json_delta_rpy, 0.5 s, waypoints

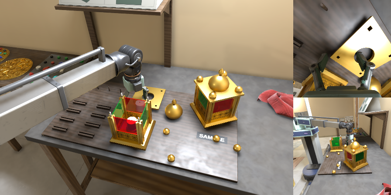R 349 749 31, 0 0 -100, 70 71 0, 81. Camera 628 131 659, -26 70 -67, 95 30 -6

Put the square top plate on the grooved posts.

{"arm": {"position": {"x": 0.1, "y": 0.3, "z": -3.8}, "grip": 0.43}}
